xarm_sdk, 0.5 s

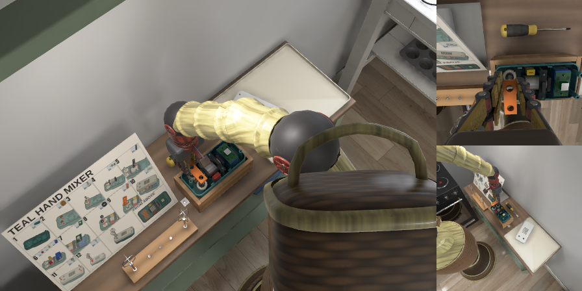R 478 254 176, 0 0 -100, 37 -93 1, 23. Base. Camera -38 339 1439, 39 -13 -91, -33 -94 -1
arm.set_servo_cartesian([478.4, 253.7, 175.9, 179.7, -0.2, 22.0])
arm.set_gripper_position(151)
base.move(0.0, 0.0, 0.0)

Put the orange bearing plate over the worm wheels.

arm.set_servo_cartesian([478.1, 252.9, 171.5, 179.9, -0.4, 22.0])
arm.set_gripper_position(120)
base.move(-0.1, -0.1, 0.0)
